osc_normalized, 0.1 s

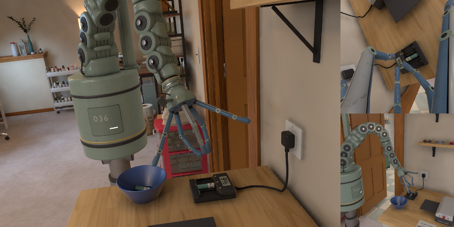R 498 323 135, 48 29 -83, -87 6 -48, 26, tips 0 -19 191, 137 -44 167, 11 16 191, -11 16 192, -137 -44 167. Camera 1218 210 488, -95 4 -31, 8 99 -11

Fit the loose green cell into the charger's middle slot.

[0.002, 0.002, 0.048, 0.074, -0.084, 0.007, 0.71, 0.000, 0.000, 0.000, 0.000, 0.000, 0.000, 0.000, 0.000, 0.000, 0.000, 0.000, 0.000, 0.000, 0.000, 0.000]
